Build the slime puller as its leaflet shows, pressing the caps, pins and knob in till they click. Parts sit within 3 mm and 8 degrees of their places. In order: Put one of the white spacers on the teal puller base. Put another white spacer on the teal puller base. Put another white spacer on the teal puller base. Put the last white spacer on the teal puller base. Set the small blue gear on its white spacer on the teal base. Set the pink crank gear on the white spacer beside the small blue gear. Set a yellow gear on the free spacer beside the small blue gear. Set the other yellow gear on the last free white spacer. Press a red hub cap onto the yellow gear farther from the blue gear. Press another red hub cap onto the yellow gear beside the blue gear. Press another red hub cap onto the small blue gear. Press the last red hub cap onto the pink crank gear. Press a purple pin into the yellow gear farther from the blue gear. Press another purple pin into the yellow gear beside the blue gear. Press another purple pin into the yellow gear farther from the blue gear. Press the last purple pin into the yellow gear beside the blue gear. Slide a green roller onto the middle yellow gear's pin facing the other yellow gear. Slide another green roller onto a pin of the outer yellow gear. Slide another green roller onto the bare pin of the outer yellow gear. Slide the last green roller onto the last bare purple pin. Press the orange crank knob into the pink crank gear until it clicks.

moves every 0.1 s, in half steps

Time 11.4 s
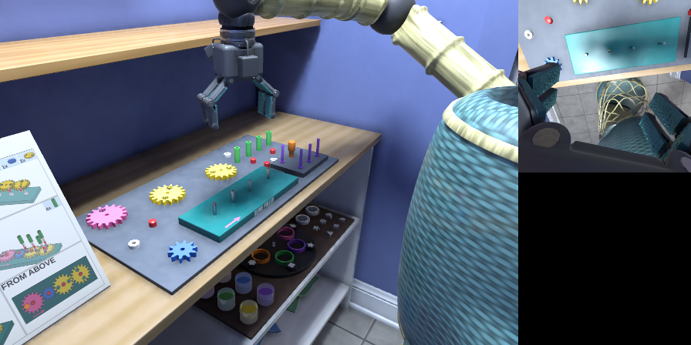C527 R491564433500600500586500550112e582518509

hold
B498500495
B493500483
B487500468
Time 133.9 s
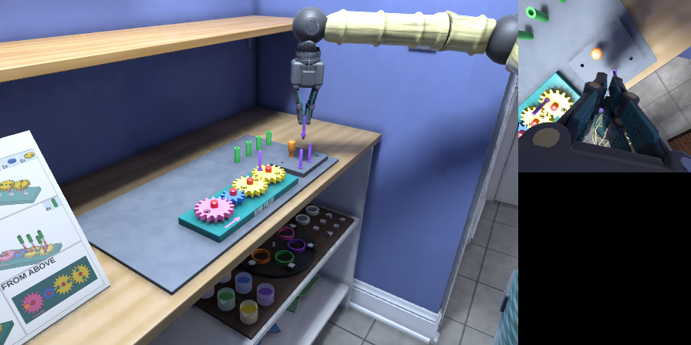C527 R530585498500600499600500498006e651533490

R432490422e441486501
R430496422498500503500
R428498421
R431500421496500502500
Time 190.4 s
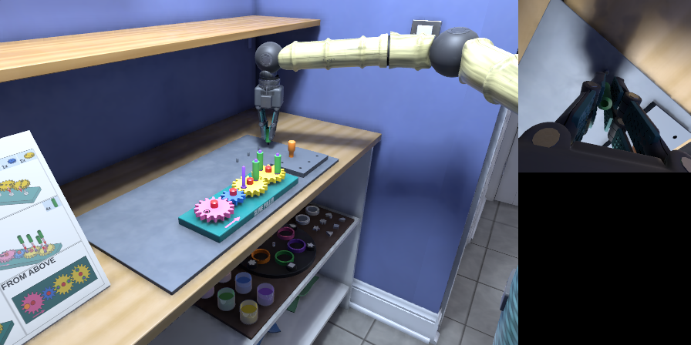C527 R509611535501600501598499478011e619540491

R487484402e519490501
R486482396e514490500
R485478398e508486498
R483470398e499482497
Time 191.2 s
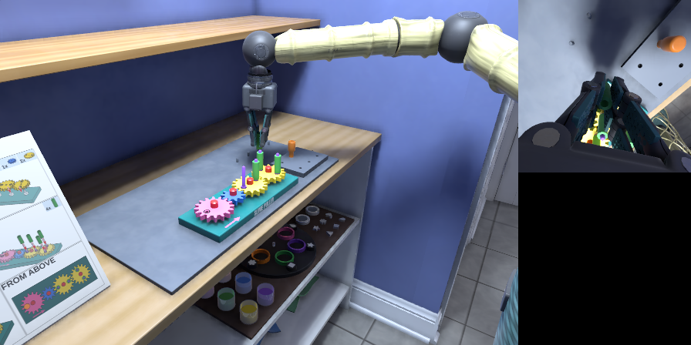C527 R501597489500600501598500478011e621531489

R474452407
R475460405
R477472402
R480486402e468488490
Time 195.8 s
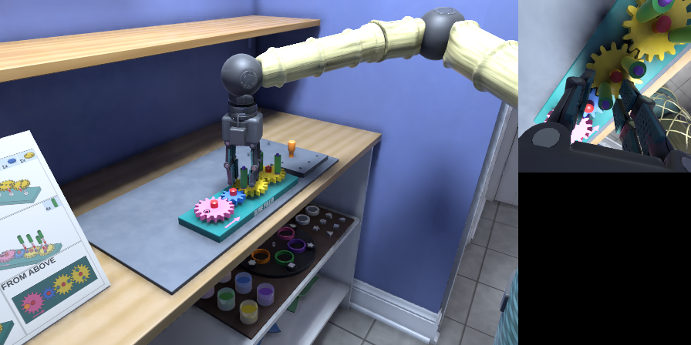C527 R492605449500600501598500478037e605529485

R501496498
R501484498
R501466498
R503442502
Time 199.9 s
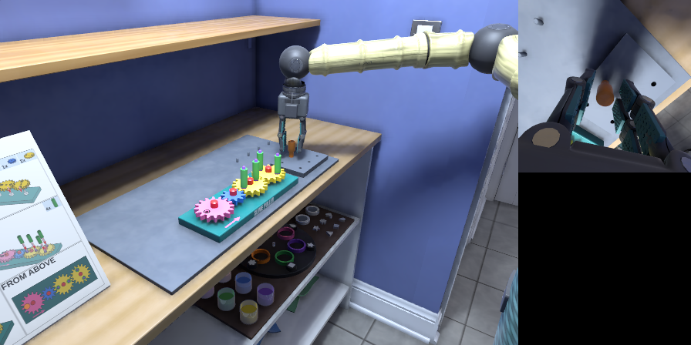C527 R525609508501600500598499479037e643538492

hold
hold
hold
hold
hold
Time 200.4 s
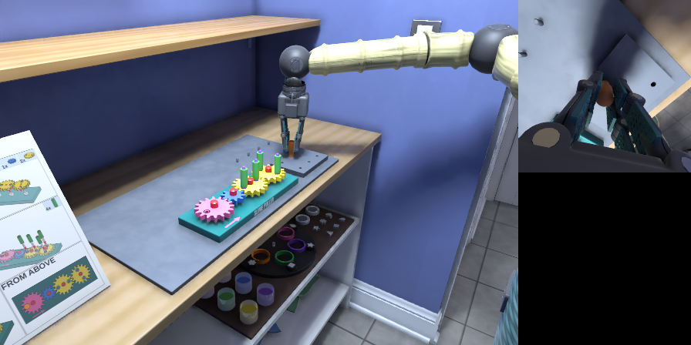C527 R525609508501600500598499479018e643538492

R499488497
R499468497
R497444493
R493428485
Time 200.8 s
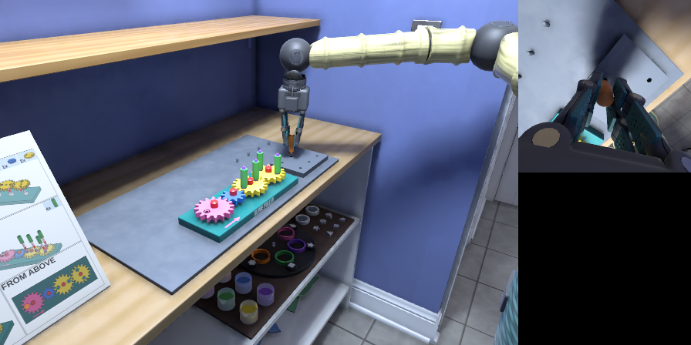C527 R525603508501600500598500479018e643536491

R482424470e483474496
R467430449501500498500e472474495
R458442430
R452454418501500498500
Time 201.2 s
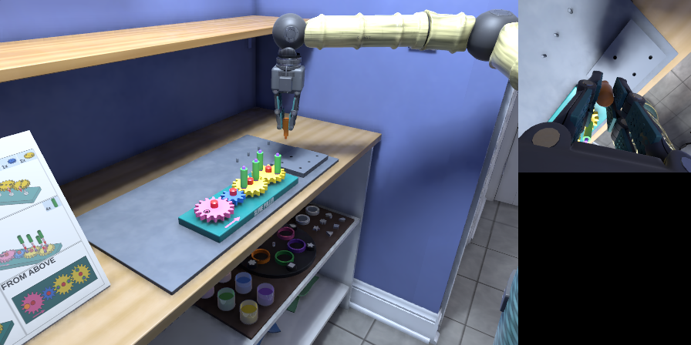C527 R519588498501600501598499479018e638529490

R448466413
R446478412501500498500
R446486412
R446490409e439486490
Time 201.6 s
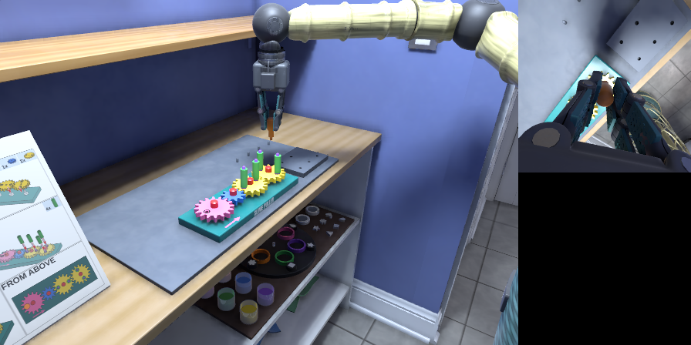C527 R509583481502600502598499479018e625523488

R446494409500500500500e437490489
R447500411501500498500e433488485
R445500411
R445502411
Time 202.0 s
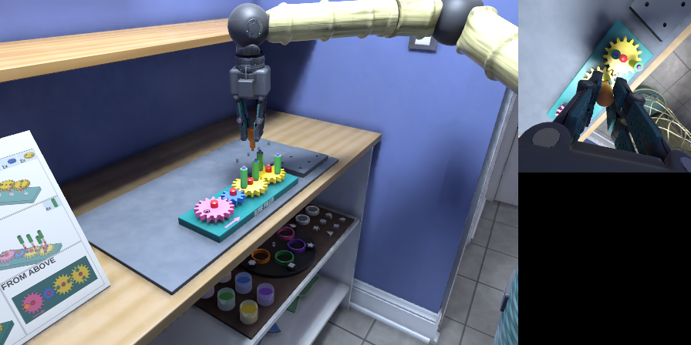C527 R495582459503600503598498479018e610520484

R447506411501500498500
R447510411
R446516412502500501500
R447522415e427502472
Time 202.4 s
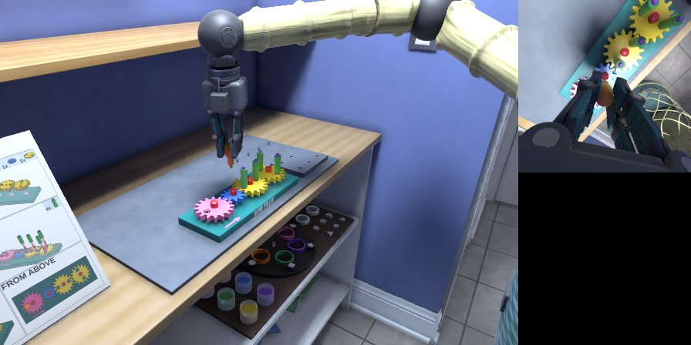C527 R484584440504600504598497479018e594517478

R452530421500500500500e429510473
R458542430e435514475
R469548447500500500500e452516482
R479546466e466520489
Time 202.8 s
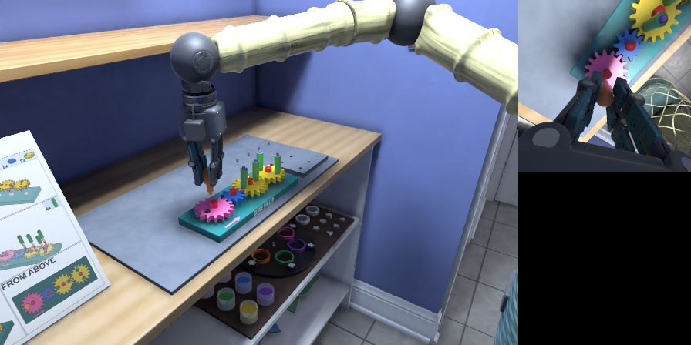C527 R474593424504600505598497479018e580520472

R490538483e481520496
R496526495
R498514499
hold
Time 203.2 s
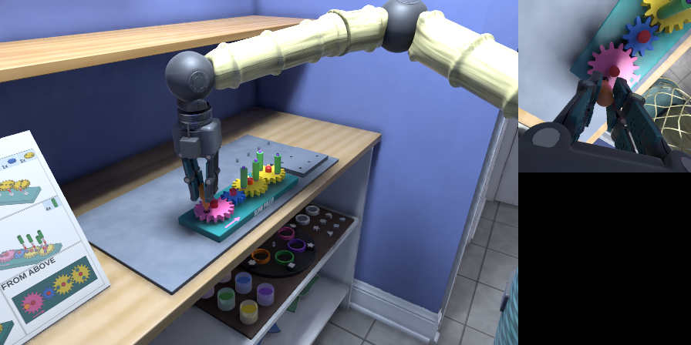C527 R473599422504600505598497479018e577523472

hold
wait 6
R502502501
R502504501
R500506500
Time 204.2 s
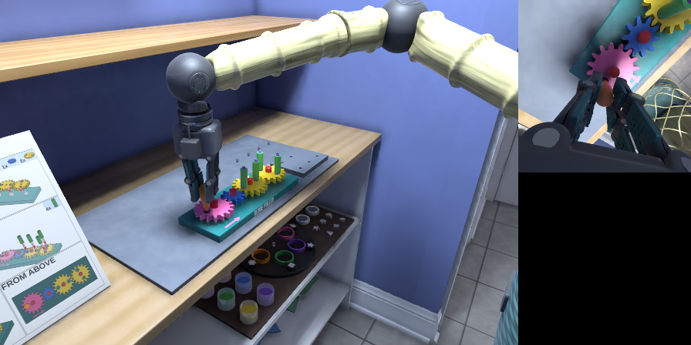C527 R473600422504600505598497479018e577523472

R500508500
R500510500
R501510498502500501500
R501510498
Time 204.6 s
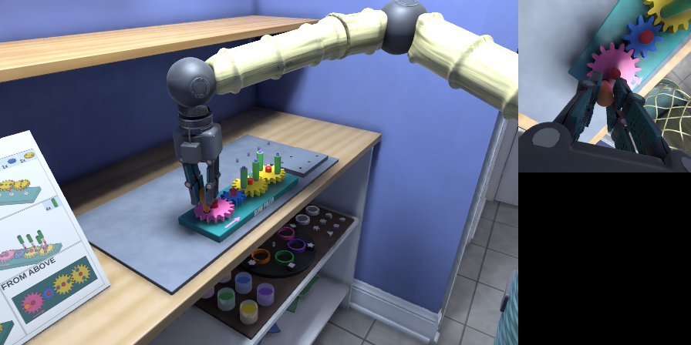C527 R473602422504600505598498479018e577524472

R500508500
R500508500
R502510501
R502514501
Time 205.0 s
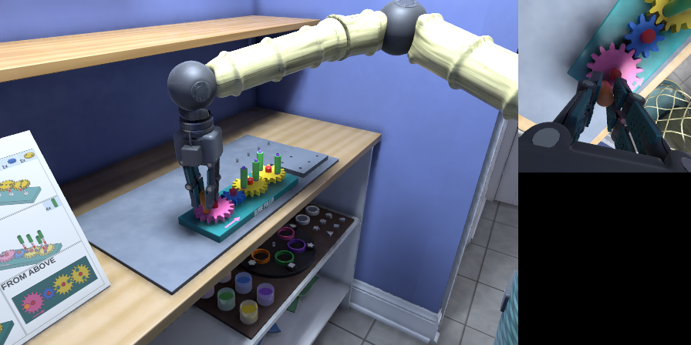C527 R473603422503600505598498479018e577524472

R502518501
R502522501
R502526501
R501530503
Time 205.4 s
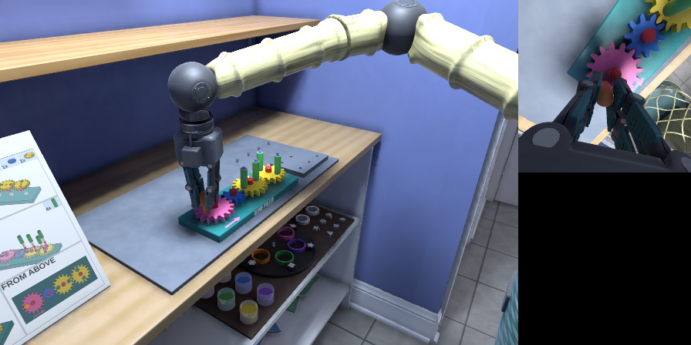C527 R473603422503600506598498479018e577524472

R501534503
R499502502
hold
hold
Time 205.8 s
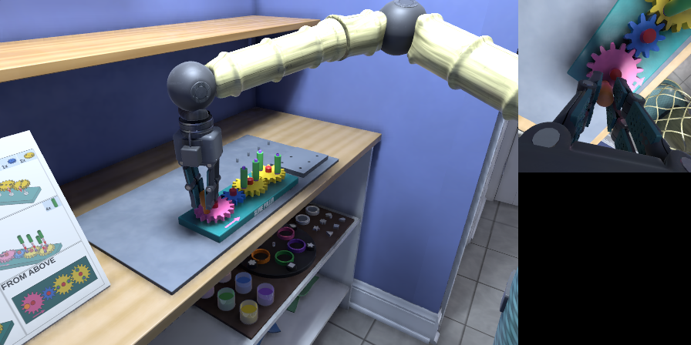C527 R473603422504600505598497478018e577524472

hold
hold
hold
R502502501500500500540
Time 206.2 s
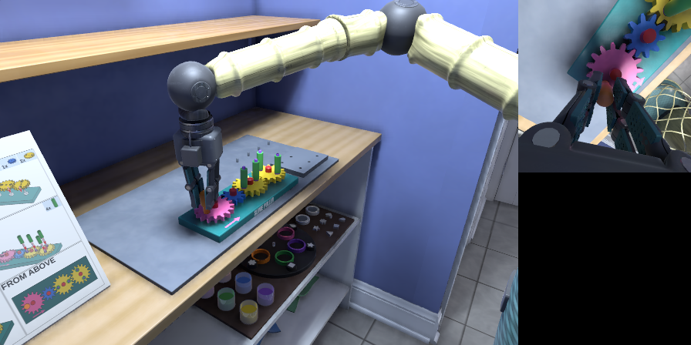C527 R473603422503600505598498479018e577524472

R502500501500500500540
R500498500501500498540
R500494500501500498540
R501486498500500500540
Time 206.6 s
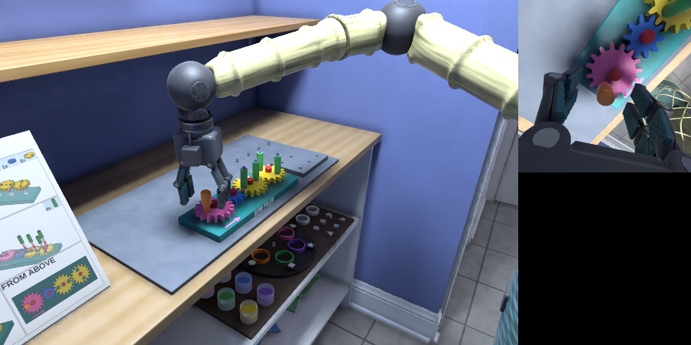C527 R473603422504600505598497479079e577524472

R501472498499500502533
R501448498
R498428499496500502500
R497420498495500504500
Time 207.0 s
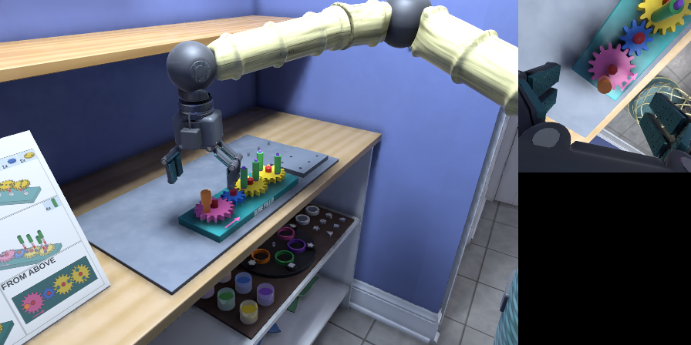C527 R473592422503600504598498479112e579519472

R501426498495500504500
R500442500496500502500
R498460499497500501500
R498482499
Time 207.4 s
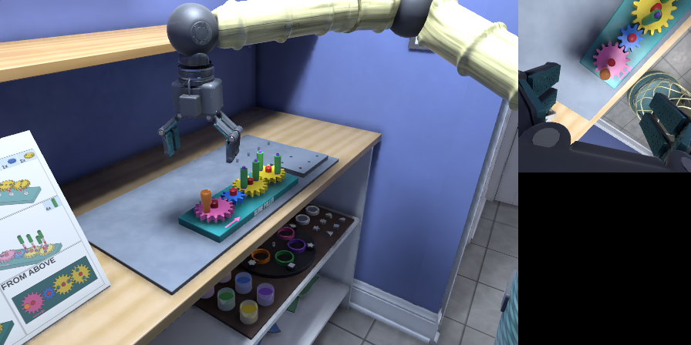C527 R473579422501600501598499479112e582514471

hold
hold
hold
hold
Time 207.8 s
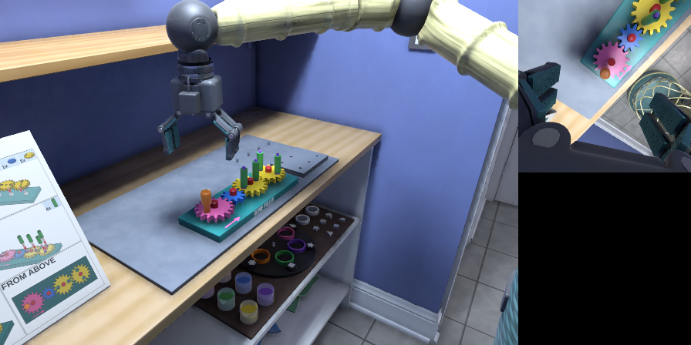C527 R473579422501600501598499479112e582514471

hold
hold
hold
hold
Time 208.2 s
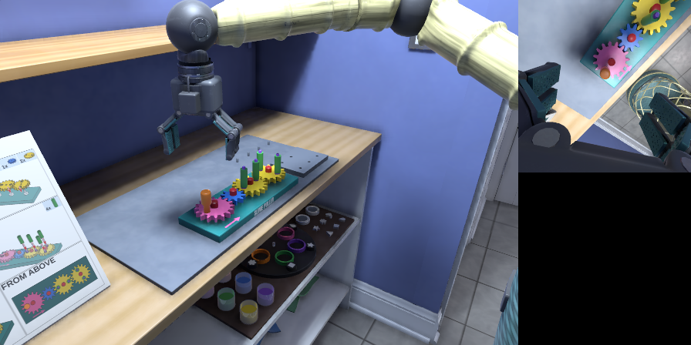C527 R473579422501600501598499479112e582514471

done
